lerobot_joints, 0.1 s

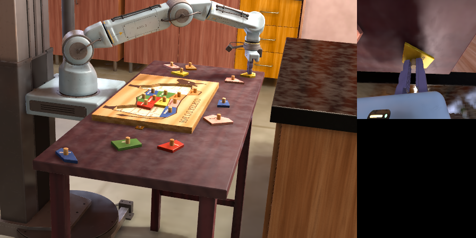R joints -26 65 9 41 -35 90 -10, 681 334 26, 0 0 -100, -27 96 0, 11. Torso joints 466. Base. Camera 846 -1803 575, -20 92 -35, 97 23 5
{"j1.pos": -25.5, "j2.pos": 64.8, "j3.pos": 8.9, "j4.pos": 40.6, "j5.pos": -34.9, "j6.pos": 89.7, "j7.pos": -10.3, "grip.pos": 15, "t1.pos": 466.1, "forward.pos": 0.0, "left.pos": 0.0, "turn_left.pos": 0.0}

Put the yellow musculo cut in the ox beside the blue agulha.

{"j1.pos": -25.6, "j2.pos": 64.4, "j3.pos": 8.7, "j4.pos": 40.1, "j5.pos": -35.2, "j6.pos": 90.8, "j7.pos": -10.9, "grip.pos": 12, "t1.pos": 466.2, "forward.pos": 0.0, "left.pos": 0.0, "turn_left.pos": 0.0}
